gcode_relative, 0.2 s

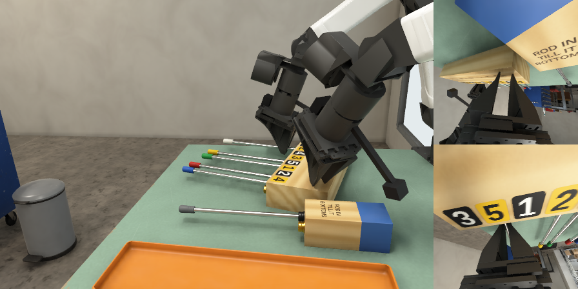R 421 -344 22, 32 -14 -94, 38 92 -1, 7. L 382 -77 63, 29 -54 -79, 88 47 1, 22. Camera 494 493 331, 11 -94 -33, -99 -9 -5

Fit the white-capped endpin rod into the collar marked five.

T1 G91 G1 X14.5 Y-5.9 Z0.2 A-0.1 B-0.6 C0.1 S0.0
